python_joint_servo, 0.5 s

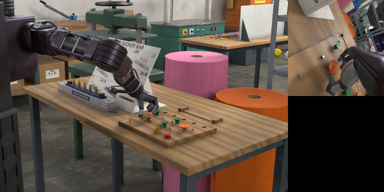R joints 95 106 -128 128 22 -53 58, 314 -441 37, -6 -28 -96, 98 -21 0, 30, tips 13 10 91, 13 69 91, 5 36 62, -8 34 55, -18 33 50. Torso joints 641. Base. Camera -1039 -1154 550, 85 46 -27, 48 -88 0
arm.servo_j([1.664, 1.851, -2.230, 2.236, 0.392, -0.931, 1.007])
arm.gripper.move(0.030)
arm.move_thumb(0.013, 0.010, 0.091)
arm.move_index(0.013, 0.069, 0.091)
arm.move_middle(0.005, 0.036, 0.062)
arm.move_ring(-0.008, 0.034, 0.055)
arm.move_little(-0.018, 0.033, 0.050)
torso.move(0.641)
base.move(0.000, 0.000, 0.000)

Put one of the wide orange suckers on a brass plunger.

arm.servo_j([1.570, 1.792, -2.233, 2.200, 0.300, -0.891, 1.134])
arm.move_thumb(0.013, 0.009, 0.091)
arm.move_middle(0.005, 0.036, 0.063)
arm.move_ring(-0.008, 0.033, 0.055)
arm.move_little(-0.017, 0.033, 0.051)
